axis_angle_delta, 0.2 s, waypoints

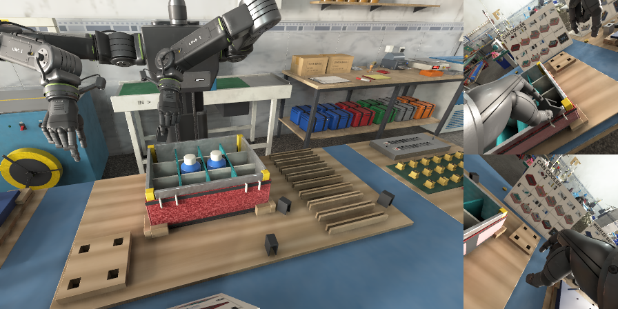R 493 -296 206, 0 0 -100, 100 0 0, 32, tips 13 8 104, 13 70 105, 5 37 62, -8 34 55, -18 33 50. L 382 -107 184, 0 -21 -98, -100 0 1, 8, tips 16 -24 104, 13 -51 105, 6 -38 52, -8 -36 47, -17 -33 45. Base. Camera 1034 -86 482, -82 25 -52, 28 96 1

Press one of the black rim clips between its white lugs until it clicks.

right position: 0.0 0.0 0.0; rotation: 0.28 -0.35 0.89 0.1; thumb: -0.1 0.0 0.0; index: 0.0 0.0 0.0; middle: 0.0 0.0 0.0; ring: 0.0 0.0 0.0; little: 0.0 0.0 0.0
left position: 0.1 0.0 -0.1; rotation: 0.65 -0.03 -0.76 4.0; gripper: 0.0; thumb: 0.0 -1.8 -0.6; index: 0.3 1.8 -0.7; ring: 0.0 0.1 0.0; little: 0.1 0.0 0.0
base: 0.0 0.0 0.0
